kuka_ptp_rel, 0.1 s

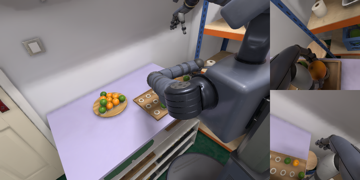R joints 118 27 -76 99 -96 101 -109, 501 -60 453, 0 0 -100, 100 0 0, 96, tips 15 -12 123, 21 106 124, 4 106 125, -13 107 122, -28 104 102. L joints 68 -7 -90 82 38 -67 56, 464 -227 58, 0 -1 -100, -77 64 -1, 43, tips 15 -19 124, 24 -77 125, 6 -77 125, -10 -40 62, -21 -40 56. Torso joints 661. Base. Camera -197 464 706, 75 -23 -62, -38 -92 -11

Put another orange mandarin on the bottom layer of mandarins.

L: PTP_REL {A1 1.19, A2 1.97, A3 1.23, A4 2.28, A5 2.03, A6 -0.70, A7 -1.10}
L: GRIP(27.6)
L: SET_ring({ring_x 0.1, ring_y 0.0, ring_z -1.5})
